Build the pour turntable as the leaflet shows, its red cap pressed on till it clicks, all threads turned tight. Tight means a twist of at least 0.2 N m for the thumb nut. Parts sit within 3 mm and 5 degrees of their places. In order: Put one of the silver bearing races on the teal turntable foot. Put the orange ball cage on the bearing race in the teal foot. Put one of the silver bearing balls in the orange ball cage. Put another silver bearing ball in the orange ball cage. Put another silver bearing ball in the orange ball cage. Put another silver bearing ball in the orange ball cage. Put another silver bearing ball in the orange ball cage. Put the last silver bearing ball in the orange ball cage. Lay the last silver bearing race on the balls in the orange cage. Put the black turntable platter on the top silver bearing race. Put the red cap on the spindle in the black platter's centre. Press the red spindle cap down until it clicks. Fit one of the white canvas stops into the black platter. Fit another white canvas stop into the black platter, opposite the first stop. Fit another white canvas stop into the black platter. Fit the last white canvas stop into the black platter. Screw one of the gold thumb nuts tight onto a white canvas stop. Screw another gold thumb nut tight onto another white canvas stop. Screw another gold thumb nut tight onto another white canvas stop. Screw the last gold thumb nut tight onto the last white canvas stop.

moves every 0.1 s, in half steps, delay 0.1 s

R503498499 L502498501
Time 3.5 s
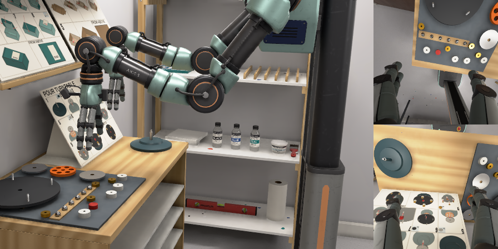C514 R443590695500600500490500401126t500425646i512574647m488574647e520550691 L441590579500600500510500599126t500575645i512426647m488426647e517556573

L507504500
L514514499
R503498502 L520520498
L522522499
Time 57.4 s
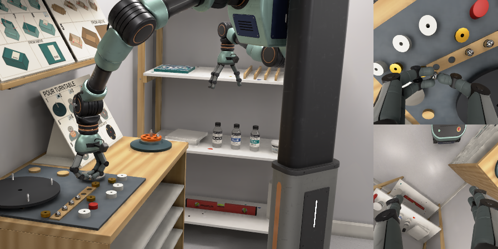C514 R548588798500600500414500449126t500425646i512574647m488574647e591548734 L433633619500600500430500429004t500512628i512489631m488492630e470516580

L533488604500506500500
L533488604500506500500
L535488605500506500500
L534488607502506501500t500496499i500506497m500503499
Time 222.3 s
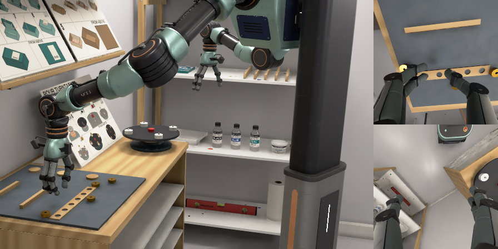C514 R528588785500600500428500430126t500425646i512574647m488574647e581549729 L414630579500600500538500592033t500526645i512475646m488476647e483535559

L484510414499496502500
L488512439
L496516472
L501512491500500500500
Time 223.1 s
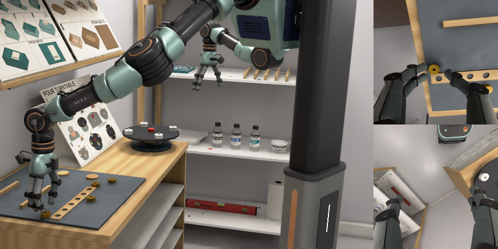C514 R528588785500600500428500430126t500425646i512574647m488574647e581549729 L411634566500600500537500593033t500526645i512475646m488476647e481536562

L503520495
L504524498
L502518501
L503512502
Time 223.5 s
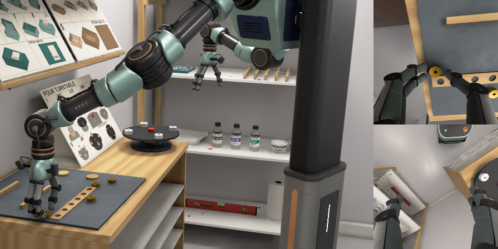C514 R528588785500600500428500430126t500425646i512574647m488574647e581549729 L411638565500600500537500593033t500526645i512475646m488476647e480539566

hold
hold
Lt500496500i500503500m500505499
Lt500495500i500504500
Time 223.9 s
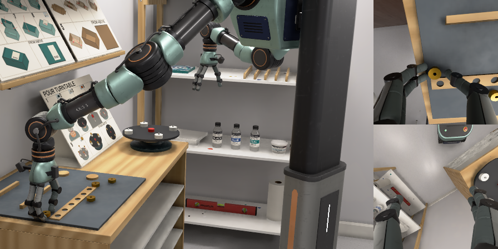C514 R528588785500600500428500430126t500425646i512574647m488574647e581549729 L411639565500600500537500593033t500526645i512476646m488476647e480539567

Lm500506500
Lt500495500i500504500m500501500
L503498499t500495500i500504500m500499500
Lt500495500i500504501m500499500
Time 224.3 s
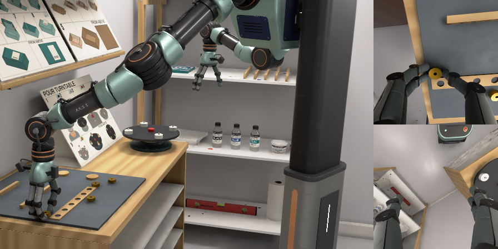C514 R528588785500600500428500430126t500425646i512574647m488574647e581549729 L411639565500600500537500593023t500520646i512481646m488478647e480539567

Lt500495500i500504500
Lt500494500i500505500
Lt500499500i500501500m500501500
Lt500490496i500508498m500508498
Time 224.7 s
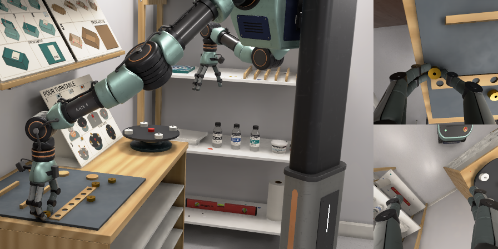C514 R528588785500600500428500430126t500425646i512574647m488574647e581549729 L411639565500600501537500593021t500518646i512483647m488477647e480539567

Lt500481491i500515494m500516495
Lt500475487i500520491m500520493
L503498499i500520491m500517493
Lt500476488i500521491m500517493
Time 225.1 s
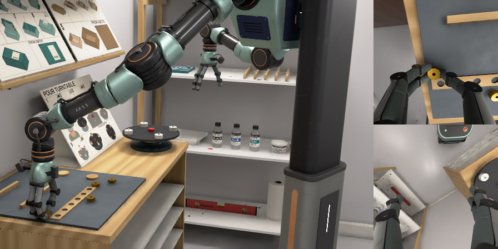C514 R528588785500600500428500430126t500425646i512574647m488574647e581549729 L411639565500600500537500593015t500515644i512484646m488482646e480539567

hold
hold
hold
hold
L504494500
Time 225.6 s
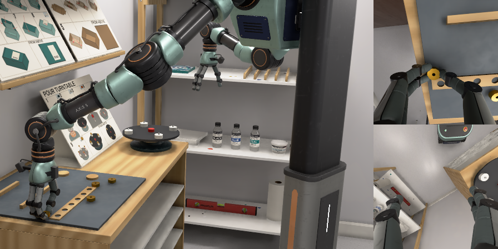C514 R528588785500600500428500430126t500425646i512574647m488574647e581549729 L411639565500600500537500593014t500515644i512484646m488482646e480539567

L503480499
L504462498
L512446496
L524440496
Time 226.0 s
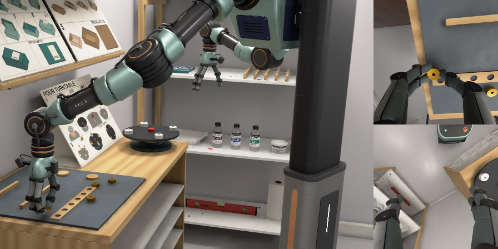C514 R528588785500600500428500430126t500425646i512574647m488574647e581549729 L412633565500600500537500593014t500515644i512485646m488482646e481535560

L529446494
L528462496500498500500
L520480498
hold
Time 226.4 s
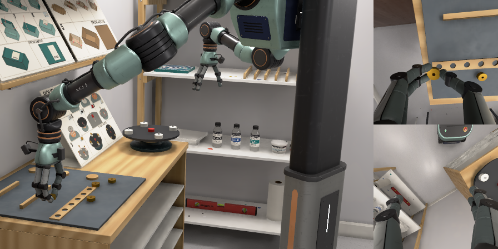C514 R528588785500600500428500430126t500425646i512574647m488574647e581549729 L417625564499600500536501593014t500515644i512485646m488482646e483524550

L502496501
hold
hold
B503493496
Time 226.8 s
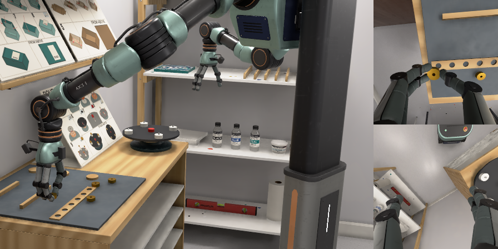C514 R528588785500600500428500430126t500425646i512574647m488574647e581549729 L416625564500600500536500593014t500515644i512485646m488482646e482524550

Lt500478489m500518493 B509481489
B515466481
B520455475
B523446470
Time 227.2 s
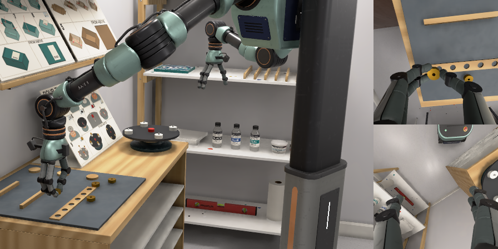C514 R539587798501600501425501434126t500425646i512574647m488574647e590549741 L418626583500600500540500592014t500515644i512485646m488482646e483523566

B525443468
B524445469
B521451473
B518458477
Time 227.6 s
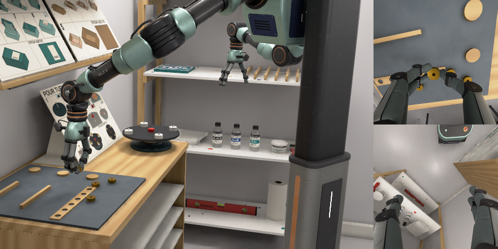C514 R565589827500600499420500440126t500425646i512574647m488574647e609549763 L425625623499600499548501588014t500515644i512485646m488482646e488524599

B513471483
B506486491
hold
hold
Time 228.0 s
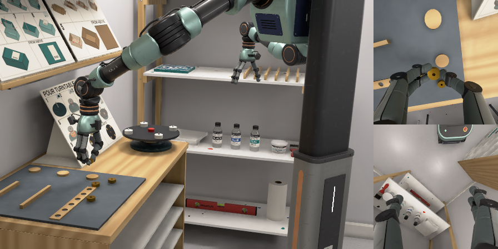C514 R575589835500600499418499443126t500425646i512574647m488574647e617549770 L428625636499600499551501586014t500515644i512485646m488482646e490523610

hold
hold
hold
hold
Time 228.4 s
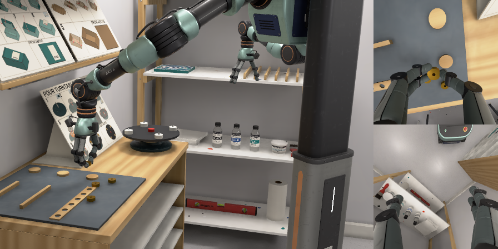C514 R573588833500600500418500443126t500425646i512574647m488574647e616549770 L427626634500600500551500586014t500515644i512485646m488482646e490524609

hold
hold
hold
hold
